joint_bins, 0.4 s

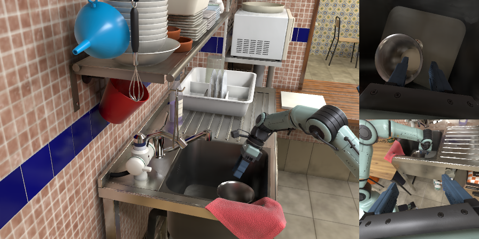R joints -28 -21 -11 105 24 65 117, 264 -88 505, 26 78 -57, 93 -35 -5, 94. L joints 4 32 6 83 121 -66 78, 458 334 179, 5 48 -88, 79 -56 -26, 46. Torso joints 290. Camera -345 1095 917, 77 -47 -43, -51 -86 3

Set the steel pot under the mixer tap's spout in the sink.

128 128 128 128 128 128 128 255 134 139 124 131 122 142 135 125 128
